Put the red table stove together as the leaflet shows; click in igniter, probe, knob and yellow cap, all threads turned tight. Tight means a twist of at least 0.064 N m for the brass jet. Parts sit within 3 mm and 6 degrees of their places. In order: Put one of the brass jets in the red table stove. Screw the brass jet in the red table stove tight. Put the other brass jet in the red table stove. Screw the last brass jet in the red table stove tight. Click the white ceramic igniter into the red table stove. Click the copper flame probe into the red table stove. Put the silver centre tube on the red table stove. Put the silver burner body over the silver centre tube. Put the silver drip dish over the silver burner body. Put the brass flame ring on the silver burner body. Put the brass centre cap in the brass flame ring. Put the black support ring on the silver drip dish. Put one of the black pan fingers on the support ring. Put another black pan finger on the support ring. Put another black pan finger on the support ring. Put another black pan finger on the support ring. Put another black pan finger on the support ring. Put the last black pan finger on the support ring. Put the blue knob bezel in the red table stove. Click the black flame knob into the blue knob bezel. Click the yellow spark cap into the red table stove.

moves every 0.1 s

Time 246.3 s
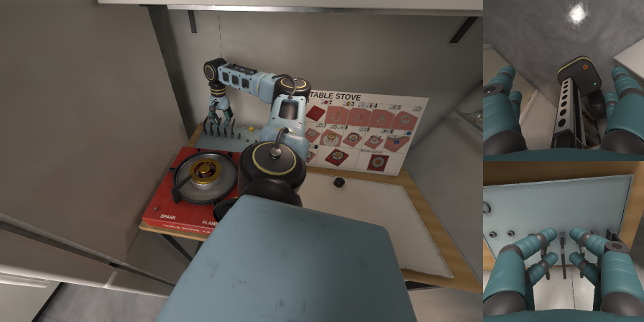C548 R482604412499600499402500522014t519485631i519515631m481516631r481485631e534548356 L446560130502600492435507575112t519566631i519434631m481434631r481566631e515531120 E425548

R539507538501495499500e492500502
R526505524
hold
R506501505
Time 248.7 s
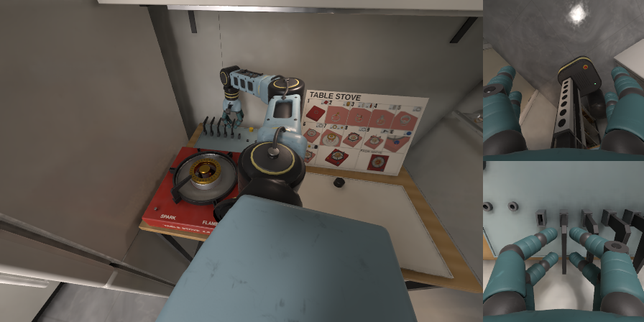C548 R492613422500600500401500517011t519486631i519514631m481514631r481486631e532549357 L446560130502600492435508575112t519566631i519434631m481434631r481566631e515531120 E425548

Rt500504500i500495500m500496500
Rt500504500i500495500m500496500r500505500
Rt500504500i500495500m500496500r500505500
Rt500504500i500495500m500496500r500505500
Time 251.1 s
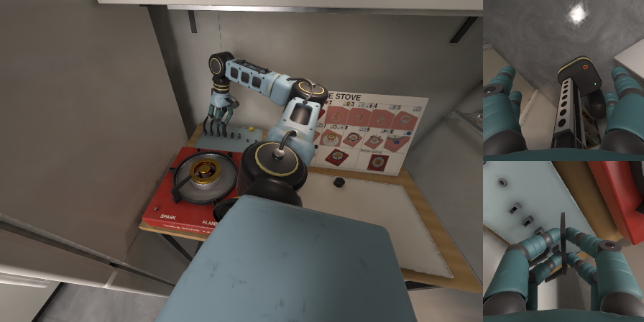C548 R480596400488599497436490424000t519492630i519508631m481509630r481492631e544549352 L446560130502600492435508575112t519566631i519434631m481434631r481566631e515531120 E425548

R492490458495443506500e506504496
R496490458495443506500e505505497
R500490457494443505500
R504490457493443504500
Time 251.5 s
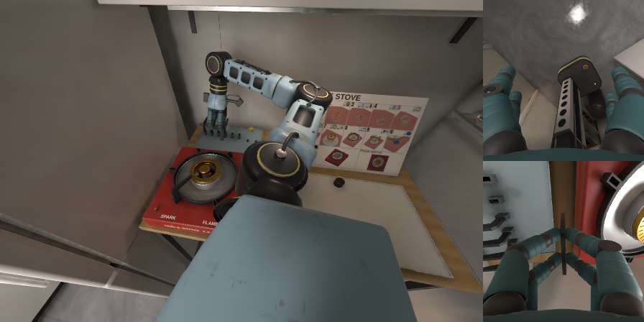C548 R478593387487598485490484402000t519492630i519508631m481509630r481492631e546551351 L446560130502600492435508575112t519566631i519434631m481434631r481566631e515531120 E425548

R508490456492443503500
R511490454492443502500
R514491452492445501500
R515496454493451500500
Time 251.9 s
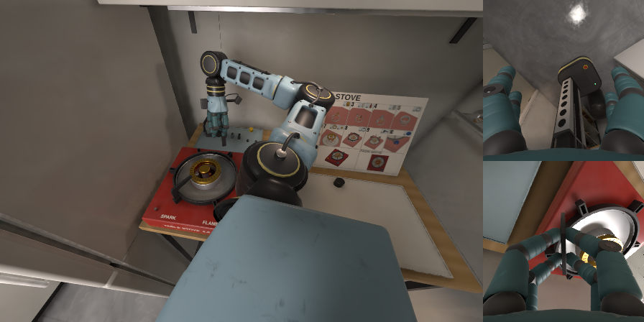C548 R481590374498596473548477415000t519492630i519508631m481509630r481492630e547550350 L446560130502600492435508575112t519566631i519434631m481434631r481566631e515531120 E425548

R514502460494460500500
R510504472495474499500
hold
R502501493498494499500
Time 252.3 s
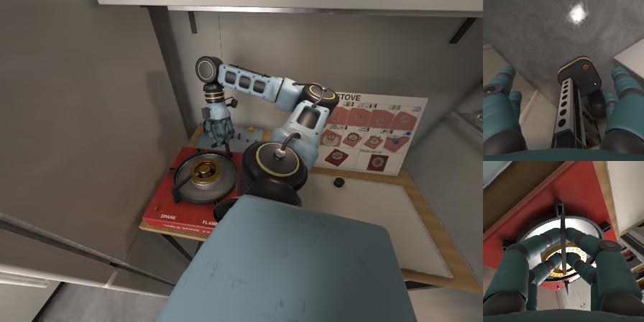C548 R485590364508595470573474437000t519492630i519508631m481509630r481492631e549550350 L446560130502600492435507575112t519566631i519434631m481434631r481566631e515531120 E425548

hold
R500500498499499500500
hold
hold
R501501502
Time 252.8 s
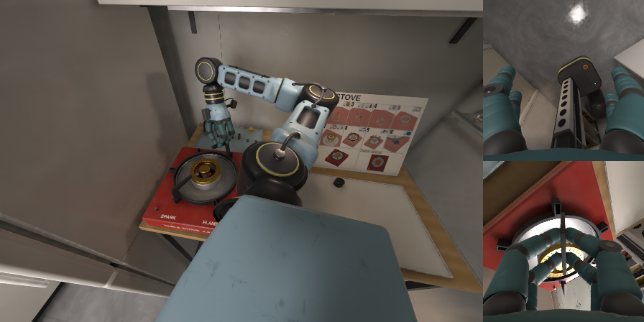C548 R485591363509595469574473439000t519492630i519508631m481509630r481492631e549550350 L446560130502600492435507575112t519566631i519434631m481434631r481566631e515531120 E425548

R501503504
R501504505
R500504505
R500503504
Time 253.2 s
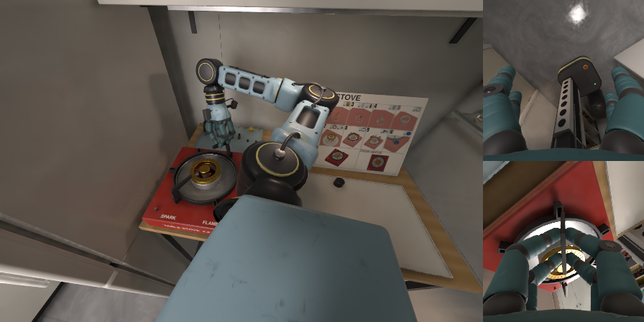C548 R485592364509594468574473439000t519492630i519508631m481509630r481492631e549550350 L446560130502600492435507575112t519566631i519434631m481434631r481566631e515531120 E425548

R500503504
R500502504
R500502503501500500500
R501502501504500502500
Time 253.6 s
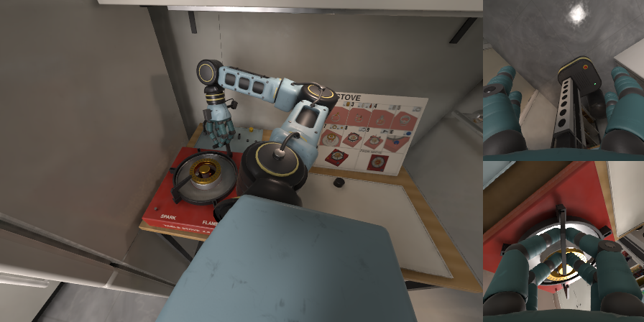C548 R485593366509595469574473439000t519492630i519508631m481509630r481492631e548550350 L446560130502600492435507575112t519566631i519434631m481434631r481566631e515531120 E425548

R502502498507500504500
R504502493512500506500
R505502489516500507500
R506503487518500508500
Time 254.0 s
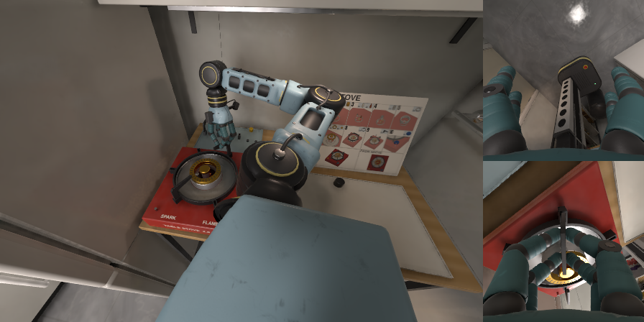C548 R486593364504598479575483437000t519492630i519508631m481509630r481492631e553551347 L446560130502600492435508575112t519566631i519434631m481434631r481566631e515531120 E425548

R506503487518500509500
R504502491513500507500
hold
hold
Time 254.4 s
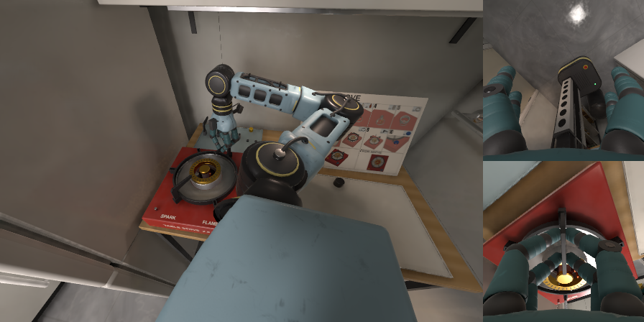C548 R487594362497600495576499435000t519492630i519508631m481509630r481492630e560552341 L446560130502600492435507575112t519566631i519434631m481434631r481566631e514531120 E425548

R500500499t500513494
hold
hold
R500504499
R500508499
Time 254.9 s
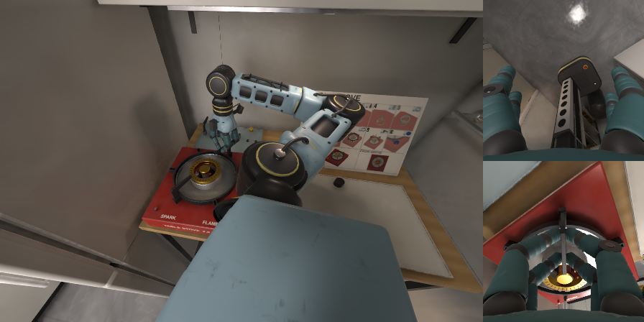C548 R487595362496600495576500435000t519492630i519508631m481509630r481492631e561552340 L446560130502600492435507575112t519566631i519434631m481434631r481566631e515531120 E425548

R499508500
R498506500
R498502500
hold
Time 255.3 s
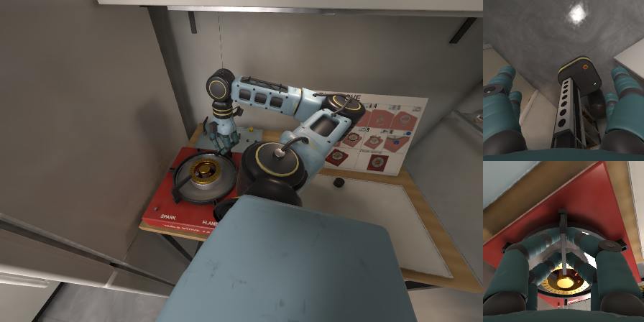C548 R487597362496600495576500435000t519492630i519508631m481509630r481492631e561552340 L446560130502600492435507575112t519566631i519434631m481434631r481566631e515531120 E425548

R499500499
R499501499
hold
hold
hold
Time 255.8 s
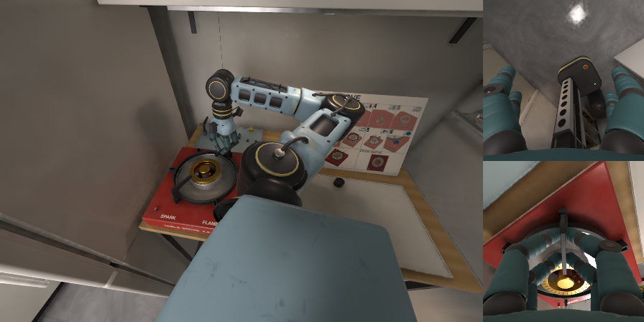C548 R487597362497600495576500435000t519492630i519508631m481509630r481492631e560552340 L446560130502600492435507575112t519566631i519434631m481434631r481566631e514531120 E425548

Rt500509496i500482491m500483491r500517491
Rt500503499i500494498m500494498r500506498
Rt500499500i500501500m500501500r500499500
Rt500497500i500503500m500503500r500497500
Rt500496500i500504500m500504500r500496500
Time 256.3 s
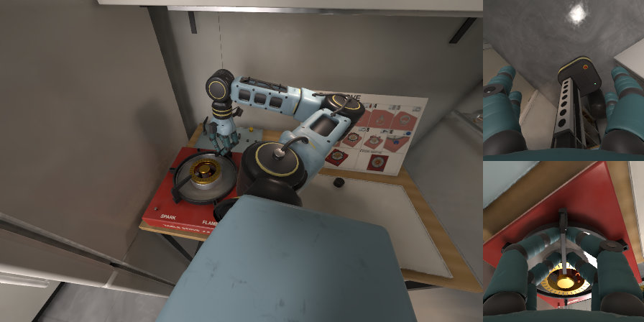C548 R487597362496600495576500435005t519489630i519510631m481511631r481490631e560552340 L446560130502600492435507575112t519566631i519434631m481434631r481566631e515531120 E425548

hold
R500500500i500504500r500496500
Rt500498500m500502500
Ri500503500r500497500
Rt500498501m500502500
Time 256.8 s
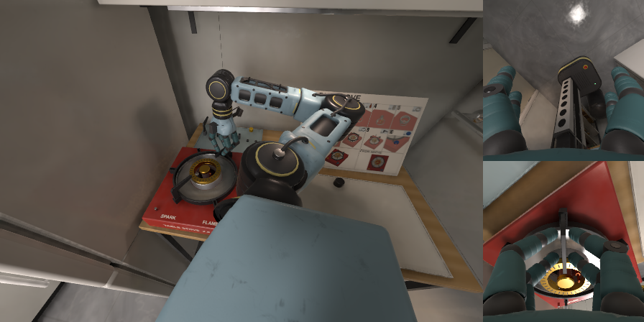C548 R487597362496600495576500435013t519486630i519515631m481514631r481485631e560552340 L446560130502600492435507575112t519566631i519434631m481434631r481566631e515531120 E425548

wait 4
R500500500
hold
hold
R498487504501505500500
R496476509501513499500
R489478522501526499500
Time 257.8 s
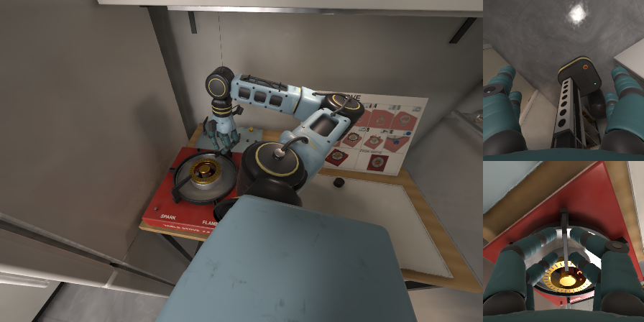C548 R487596362496600496575500433015t519484631i519515631m481516631r481485631e560552341 L446560130502600492435507575112t519566631i519434631m481434631r481566631e515531120 E425548

R483490534500539499500
R480502541500548499500e477496519
R479508543501552499500e475496519
R482510542501554499500e477498516
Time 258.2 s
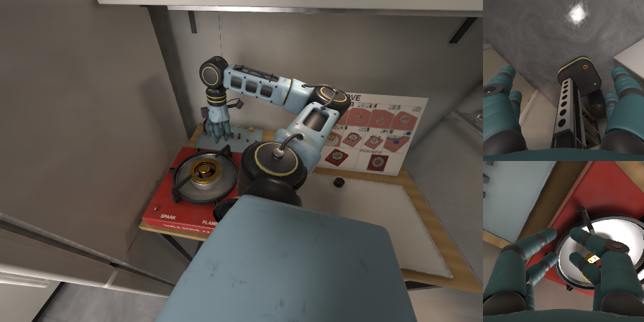C548 R481592374496600497537499407015t519484631i519515631m481516631r481485631e553550347 L446560130502600492435507575112t519566631i519434631m481434631r481566631e515531120 E425548

R484511541501554499500e477497515
R489511540501554499500e478499513
R492511539501554499500
R495511539501555499500
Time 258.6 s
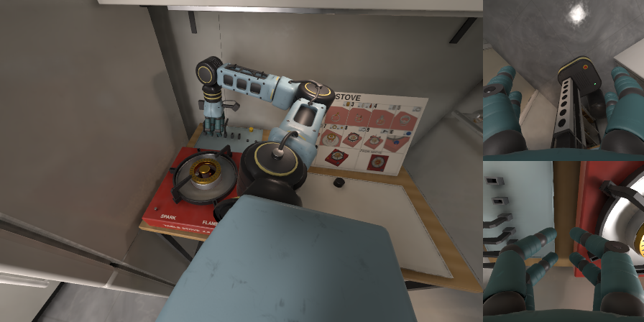C548 R477596386497600499480499402015t519484631i519515631m481516631r481485631e546549351 L446560130502600492435507575112t519566631i519434631m481434631r481566631e515531120 E425548

R498511540501555499500
R501511540500555499500
R503511541500555499500
R506512541500555499500
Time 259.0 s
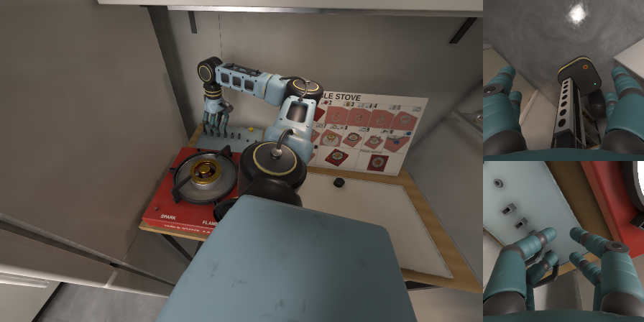C548 R477599397498600500434499424015t519484631i519515631m481516631r481485631e540548354 L446560130502600492435507575112t519566631i519434631m481434631r481566631e515531120 E425548

R508512543500555499500
R510512545500554499500
R513513547500553499500
R514512546500548499500
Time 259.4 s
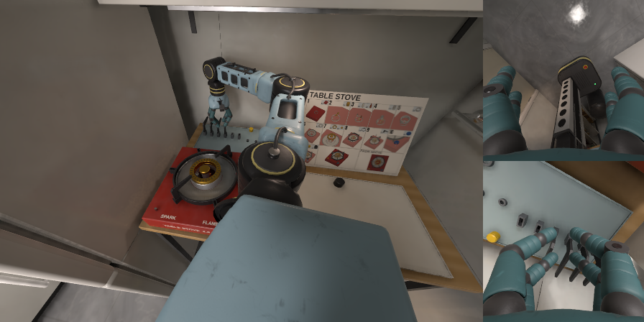C548 R480603412499600499402499480015t519484631i519515631m481516631r481485631e532548357 L446560130502600492435507575112t519566631i519434631m481434631r481566631e515531120 E425548

R514511541500540499500
R510507529501527499500
R506504516501515500500
hold
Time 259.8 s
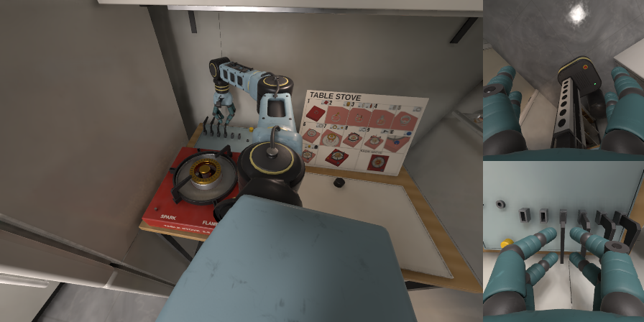C548 R483606423500600499401500515015t519484631i519515631m481516631r481485631e524548359 L446560130502600492435507575112t519566631i519434631m481434631r481566631e515531120 E425548

hold
hold
hold
R500507499
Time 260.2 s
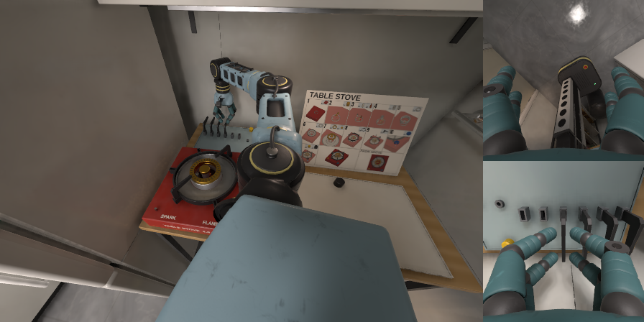C548 R483606424500600499401500517015t519484631i519515631m481516631r481485631e524548359 L446560130502600492435508575112t519566631i519434631m481434631r481566631e515531120 E425548

R500514499
R501519499
R501518499
R501513499
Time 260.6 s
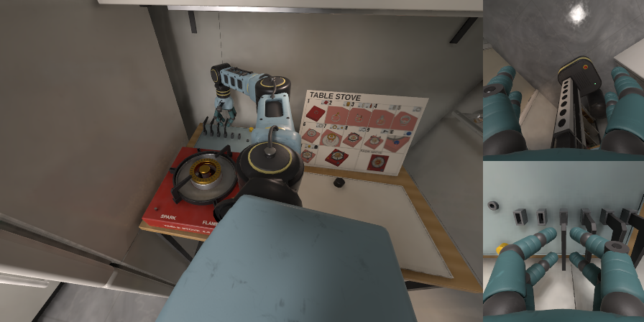C548 R484612423500600499401500517015t519484631i519515631m481516631r481485631e524549359 L446560130502600492435508575112t519566631i519434631m481434631r481566631e515531120 E425548

hold
hold
Rt500505500i500495500m500496500r500505500
hold
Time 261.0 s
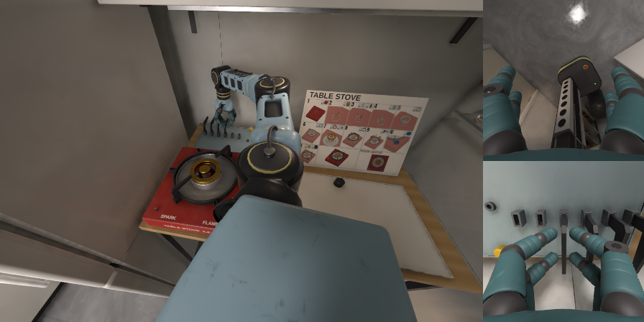C548 R484613423500600500401500517011t519486631i519514631m481514631r481486631e523549359 L446560130502600492435508575112t519566631i519434631m481434631r481566631e515531120 E425548

Rt500506500i500495500m500496500r500505500
Rt500506500i500495500m500495500r500505500
Rt500506500i500495500r500505500
Rt500501500i500499500m500496500r500505500
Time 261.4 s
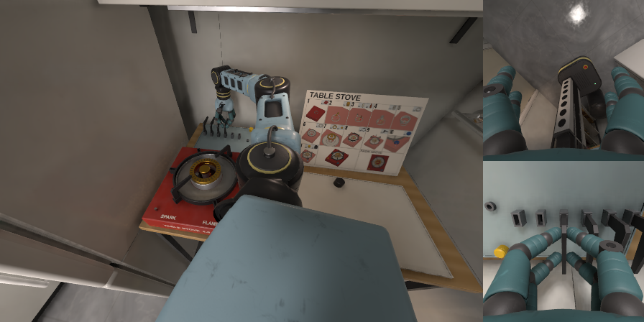C548 R484613423500600500401500517002t519492632i519511632m481511631r481491632e523549359 L446560130502600492435508575112t519566631i519434631m481434631r481566631e515531120 E425548

Rt500504498i500494497m500496498r500505498
Rt500510495i500484492m500486493r500513493
Rt500516492i500476487m500478488r500521488
Rt500516491i500475486m500477487r500523486
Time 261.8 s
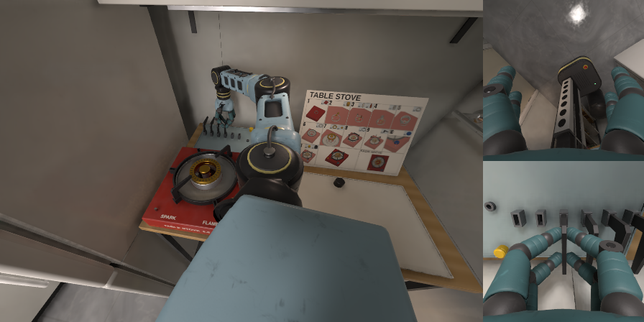C548 R484613423500600499401500517000t519493631i519509631m481509631r481493631e524549359 L446560130502600492435508575112t519566631i519434631m481434631r481566631e515531120 E425548

hold
Rt500515492r500522488
Rr500521488
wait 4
R500498499
hold
hold
hold
R500482498
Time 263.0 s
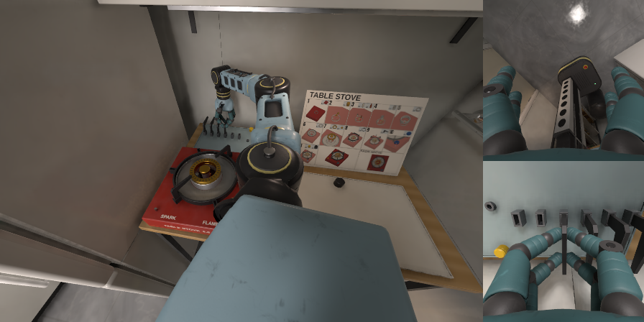C548 R484613423500600500401500517000t519493631i519509631m481509630r481493631e523549359 L446560130502600492435508575112t519566631i519434631m481434631r481566631e515531120 E425548

R498467495
R487457479
R475458461
R464464443
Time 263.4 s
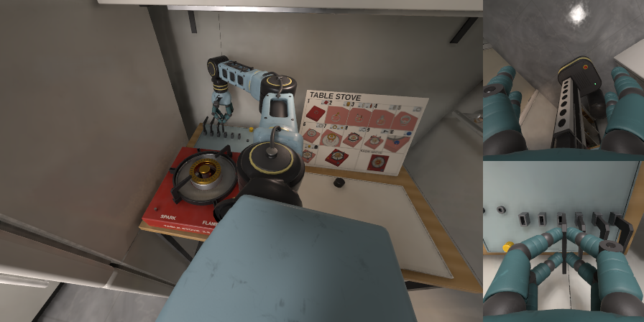C548 R480603419499600500401500517000t519493630i519509631m481509630r481493631e527547358 L446560130502600492435508575112t519566631i519434631m481434631r481566631e515531120 E425548

R458470432
R455474425
R455477422
R458478420
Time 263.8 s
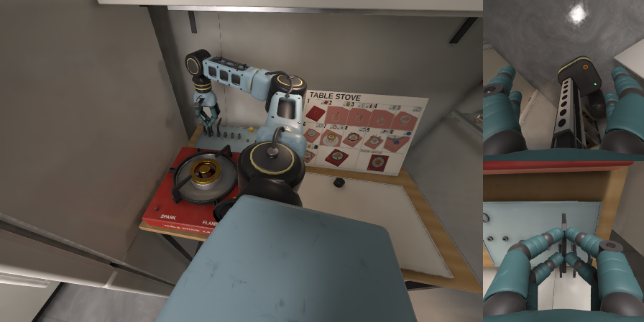C548 R467594398500600501401500517000t519493630i519509631m481509630r481493631e531547357 L446560130502600492435508575112t519566631i519434631m481434631r481566631e515531120 E425548

R462478418
R466478416
R470478414
R473479412
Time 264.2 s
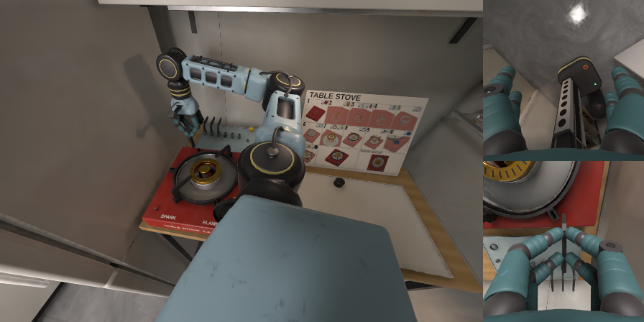C548 R455587373500600501401500517000t519493630i519509631m481509630r481493631e529546358 L446560130503600492435508575112t519566631i519434631m481434631r481566631e515531120 E425548

R477479411
R480479411
R483479411e464492504 Le500501500
R485479413e458488502
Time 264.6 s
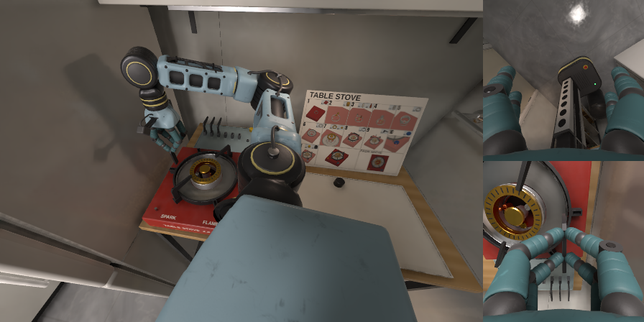C548 R448581346499600501401499517000t519493630i519509631m481509630r481493631e521545360 L446560130502600492435508575112t519566631i519434631m481434631r481566631e515531120 E425548

R488480417e456485500
R491483429
R493487442
R496491462
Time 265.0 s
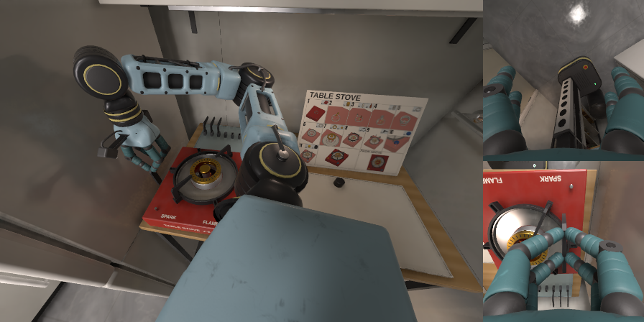C548 R444575324500600501401499517000t519493630i519509631m481509630r481493631e508541360 L446560130503600492435508575112t519566631i519434631m481434631r481566631e515531120 E425548

Rt500514493
hold
hold
hold
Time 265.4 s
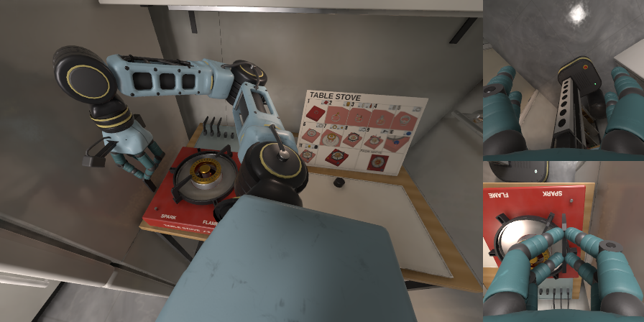C548 R443574318500600500401500517000t519493630i519509631m481509630r481493631e505540359 L446560130503600492435508575112t519566631i519434631m481434631r481566631e515531120 E425548

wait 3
R501500500
hold
hold
R501500500 B500501497
B500506487
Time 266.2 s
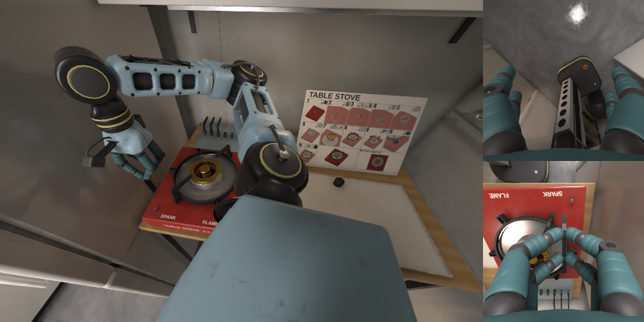C548 R443574318500600500401500517000t519493630i519509631m481509630r481493631e504540359 L446560130502600492435508575112t519566631i519434631m481434631r481566631e515531120 E425548

R501500500 B501512473
B502518458
B502522447
B502527437
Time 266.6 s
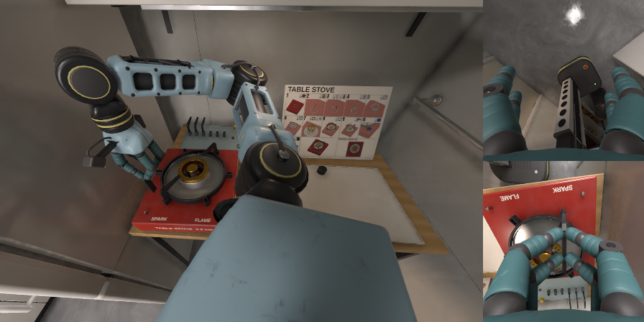C548 R444574318500600500401500517000t519493630i519509631m481509630r481493631e505540359 L446560130502600492435508575112t519566631i519434631m481434631r481566631e515531120 E425548

B503530430
B503532425
B503532424
B503531426
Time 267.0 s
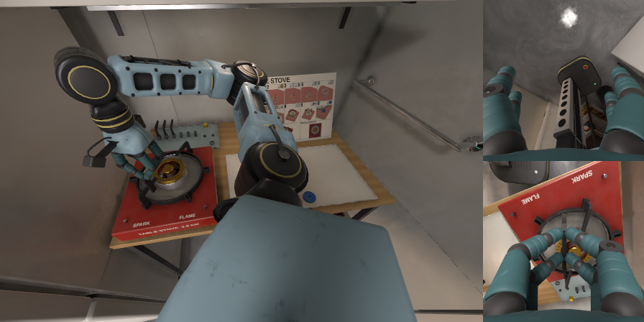C548 R444574319500600500401500517000t519493630i519509631m481509630r481493631e502540361 L446560130503600492435507575112t519566631i519434631m481434631r481566631e518531122 E425548

B504529432
B503526440
B502521449
B501516461
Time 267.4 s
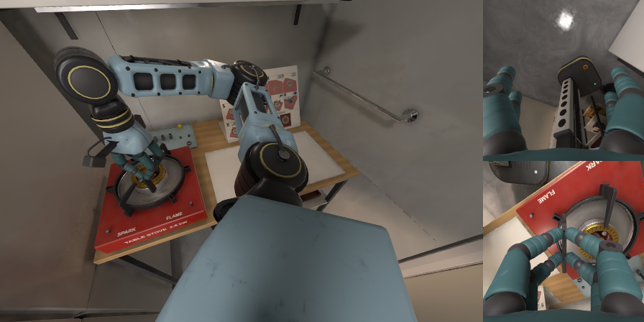C548 R444574319500600500401500517000t519493630i519509631m481509630r481493631e504540361 L446561130503600492435507575112t519566631i519434631m481434631r481566631e517531121 E425548

B501510475
hold
hold
hold
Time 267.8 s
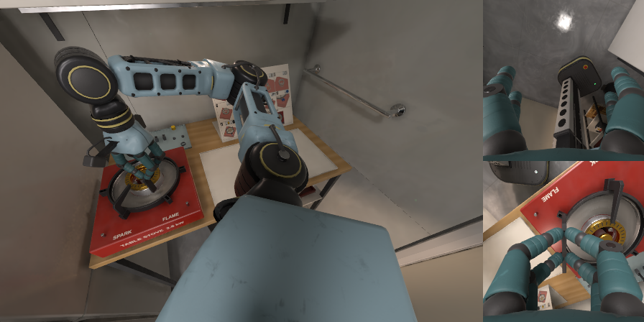C548 R444574319500600500401500517000t519493630i519509631m481509630r481493631e505540359 L446560130503600492435508575112t519566631i519434631m481434631r481566631e515531120 E425548

B500500499 E509498
Rt500513494i500475485m500477487 E533495
E564490
E589486
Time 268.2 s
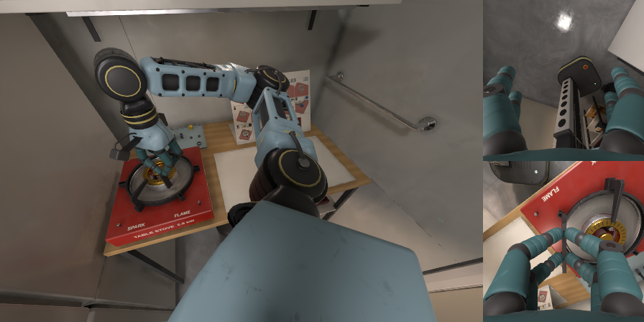C547 R453575324500600500404500527000t519493631i519509631m481509630r481493631e518541358 L435561136502600492443507582112t519566631i519434631m481434631r481566631e503531119 E431547

E595485
E578488
hold
hold
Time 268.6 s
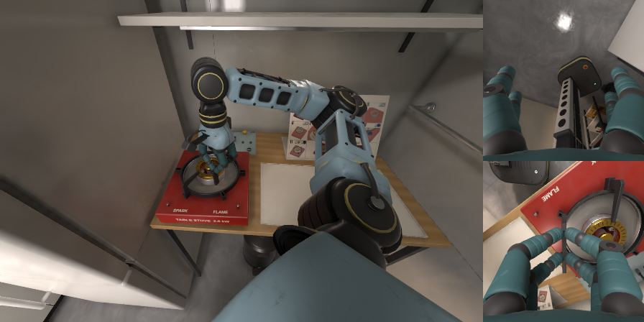C544 R488576334500600500419500559000t519493631i519509631m481509630r481493631e561542343 L405562164499600492475508597112t519566631i519434631m481434631r481566631e463532125 E452544

hold
hold
hold
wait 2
R505504508502486501500
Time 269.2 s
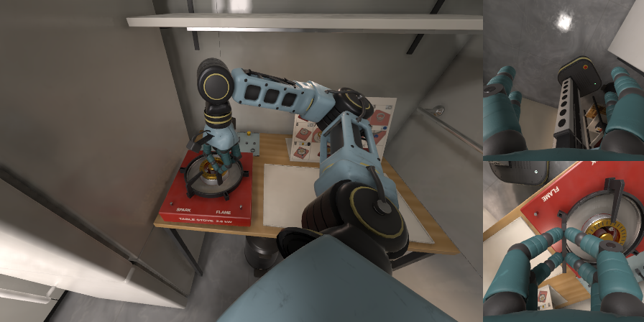C543 R489576334500600500420500560000t519493631i519509631m481509630r481493631e563542342 L404562166499600492477508597112t519566631i519434631m481434631r481566631e461532125 E453543

R508509517504472502500
R511512523506459504500
R512513524506453505500
R512512522506450506500
